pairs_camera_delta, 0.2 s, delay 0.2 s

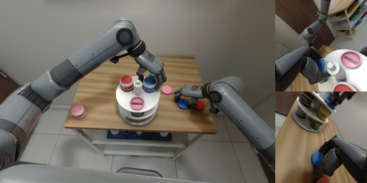R 228 55 661, 1 55 83, -81 -48 33, 50, tips 16 12 124, 27 80 125, 6 78 125, -13 40 67. L 50 -35 540, 2 58 81, -94 -27 21, 43, tips 16 -15 124, 26 -77 125, 6 -74 125, -14 -43 56. Base. Head 5 55. Camera 589, 0 -57 -82

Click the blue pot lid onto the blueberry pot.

R: position x=+0 y=+1 z=+2 rotation rx=-0.1 ry=-0.1 rz=+0.1 grip=-17 thumb thumb_x=+3 thumb_y=+29 thumb_z=-5 index index_x=-1 index_y=-13 index_z=-2 middle middle_x=+0 middle_y=-12 middle_z=-3 ring ring_x=+0 ring_y=+0 ring_z=-3 | L: position x=+0 y=-1 z=+0 rotation rx=+0.0 ry=+0.0 rz=+0.0 grip=+17 thumb thumb_x=+1 thumb_y=+10 thumb_z=+0 index index_x=+1 index_y=-11 index_z=+0 middle middle_x=+0 middle_y=-13 middle_z=+0 ring ring_x=+0 ring_y=+1 ring_z=+5 | base forward=+0 left=+0 turn_left=+0.0 | head pan=-0.2 tilt=+0.0
